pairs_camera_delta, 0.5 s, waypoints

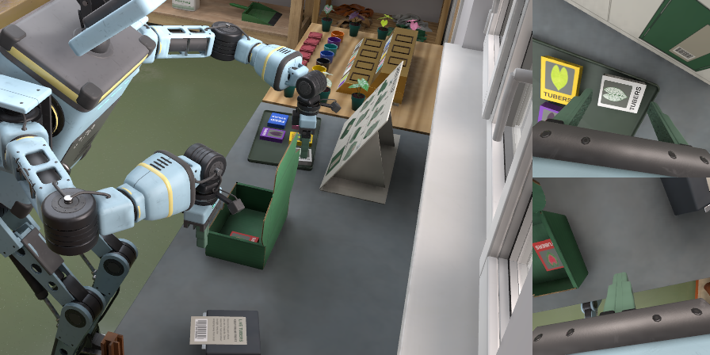R -145 144 1524, -7 83 55, -28 51 -81, 0. L 115 -97 2068, -8 83 56, -3 56 -83, 87. Base. Camera 1108, 8 -83 -55

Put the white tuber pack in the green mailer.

R: position x=+0 y=+0 z=+0 grip=+1 | L: position x=-3 y=+24 z=+16 rotation rx=+0.0 ry=+0.1 rz=+0.0 | base forward=+0 left=+0 turn_left=+0.0
